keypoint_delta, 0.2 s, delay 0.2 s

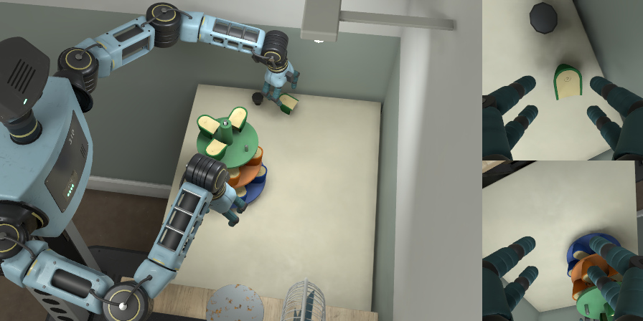R -93 1279 692, 9 99 14, -86 0 51, 55, tips 19 -36 131, 19 36 131, -19 36 131, -19 -36 131. L 68 1434 1178, 10 99 11, 62 -15 77, 55, tips 19 36 131, 19 -36 131, -19 -36 131, -19 36 131. Base. Camera 1537, -3 84 54, 100 4 0

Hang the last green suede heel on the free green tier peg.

R500500500503500498495500502t500499500i500501500m500500500r500500500 L520520505491495517507501507t500500500i500500500m500500500r500500500 B500500500
